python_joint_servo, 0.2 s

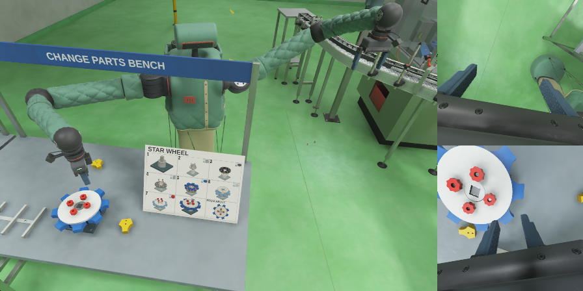R joints 93 79 -83 116 -85 98 106, 633 -494 171, 0 0 -100, -93 -36 0, 38. L joints 35 119 -11 98 119 -112 2, 418 738 515, 0 0 -100, 0 -100 0, 110. Torso joints 582. Base. Camera 1390 -73 970, -74 12 -66, 14 99 3
right.servo_j([1.628, 1.371, -1.454, 2.020, -1.492, 1.717, 1.855])
right.gripper.move(0.038)
left.servo_j([0.611, 2.076, -0.187, 1.706, 2.079, -1.949, 0.031])
left.gripper.move(0.110)
torso.move(0.582)
base.move(0.000, 0.000, 0.000)

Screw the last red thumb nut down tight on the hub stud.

right.servo_j([1.636, 1.405, -1.430, 2.098, -1.460, 1.737, 1.903])
right.gripper.move(0.078)
left.servo_j([0.608, 2.075, -0.185, 1.705, 2.079, -1.949, 0.032])
